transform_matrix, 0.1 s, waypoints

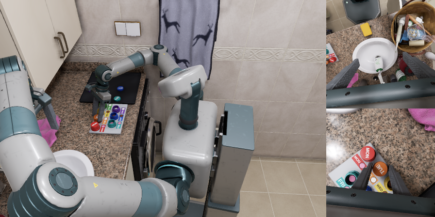R 578 -275 926, 20 27 -94, 79 -61 0, 48. L 476 217 1300, 0 0 -100, 0 100 0, 128. Base. Camera -9 654 1918, 17 -72 -67, -98 -22 -1
right matrix: 0.573 0.794 0.204 0.578 0.746 -0.608 0.273 -0.275 0.341 -0.004 -0.940 0.926; gripper: 0.048
left matrix: -1.000 -0.001 -0.003 0.476 -0.001 1.000 0.001 0.217 0.003 0.001 -1.000 1.300; gripper: 0.128
base: 0.000 0.000 0.000

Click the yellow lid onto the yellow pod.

right matrix: 0.567 0.795 0.215 0.578 0.746 -0.607 0.274 -0.276 0.348 0.005 -0.937 0.929
left matrix: -1.000 -0.001 -0.001 0.475 -0.001 1.000 0.000 0.216 0.001 0.000 -1.000 1.301
